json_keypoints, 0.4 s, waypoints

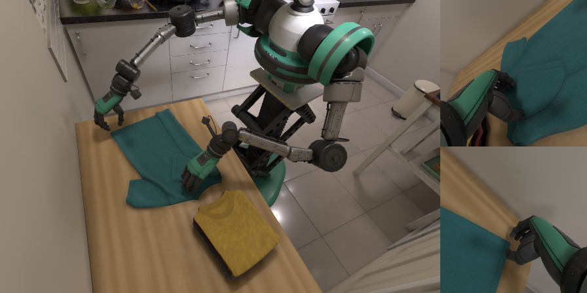R 687 -187 833, 0 2 -100, 100 3 0, 31, tips 15 24 124, 21 69 125, 4 70 125, -12 70 122, -28 72 109. L 519 158 797, 0 0 -100, -100 -5 0, 61, tips 15 -9 124, 21 -85 126, 4 -85 125, -12 -85 121, -27 -87 109. Base. Camera 749 517 1485, -43 -49 -76, -82 56 11
{"right": {"points": [686.6, -189.6, 953.3, 661.7, -187.7, 833.3, 712.2, -186.2, 833.4], "thumb": [15.1, 24.0, 124.3], "index": [21.1, 69.5, 125.3], "middle": [4.2, 69.8, 125.1], "ring": [-12.4, 69.6, 121.5], "little": [-27.7, 71.9, 109.5]}, "left": {"points": [519.0, 158.0, 916.9, 478.5, 156.4, 796.9, 559.5, 160.1, 796.9], "thumb": [14.8, -8.6, 124.3], "index": [21.4, -84.6, 125.6], "middle": [3.6, -84.7, 125.4], "ring": [-12.4, -85.0, 121.5], "little": [-27.2, -86.9, 109.4]}, "base": [0.0, 0.0, 0.000]}

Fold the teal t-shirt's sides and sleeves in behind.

{"right": {"points": [686.9, -189.4, 953.3, 662.0, -187.6, 833.2, 712.4, -186.0, 833.4], "thumb": [15.2, 23.7, 124.3], "index": [21.0, 69.6, 125.3], "middle": [4.1, 70.4, 125.1], "ring": [-12.5, 69.6, 121.6], "little": [-27.6, 71.8, 109.5]}, "left": {"points": [521.9, 157.9, 914.6, 478.5, 156.6, 795.7, 559.2, 159.9, 793.6], "thumb": [14.9, -9.2, 124.5], "index": [21.4, -84.8, 125.6], "middle": [3.6, -84.9, 125.4], "ring": [-12.3, -84.4, 121.5], "little": [-27.1, -86.9, 109.4]}}
